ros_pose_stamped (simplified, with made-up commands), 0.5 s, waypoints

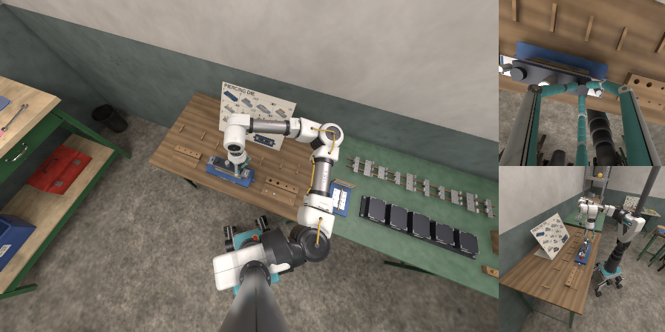R 455 -49 123, 0 0 -100, -79 -62 0, 20, tips 0 -15 198, 15 7 199, -15 9 199. Base. Camera 136 -21 940, 36 -9 -93, -26 -97 0
pose: {position: {x: 0.4552, y: -0.0493, z: 0.1233}, orientation: {x: -0.899, y: 0.439, z: 0.001, w: 0.001}}
gripper: {position: 0.0201}
thumb: {thumb_x: 0.0000, thumb_y: -0.0153, thumb_z: 0.1983}
index: {index_x: 0.0146, index_y: 0.0074, index_z: 0.1990}
middle: {middle_x: -0.0154, middle_y: 0.0086, middle_z: 0.1991}
base: {forward: 0.0000, left: 0.0000, turn_left: 0.000}

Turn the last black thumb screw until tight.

pose: {position: {x: 0.4549, y: -0.0495, z: 0.1242}, orientation: {x: -0.792, y: 0.611, z: 0.002, w: 0.001}}
gripper: {position: 0.0256}
thumb: {thumb_x: 0.0000, thumb_y: 0.0108, thumb_z: 0.1878}
index: {index_x: -0.0221, index_y: -0.0090, index_z: 0.1810}
middle: {middle_x: 0.0197, middle_y: -0.0115, middle_z: 0.1817}
base: {forward: 0.0000, left: 0.0002, turn_left: 0.000}
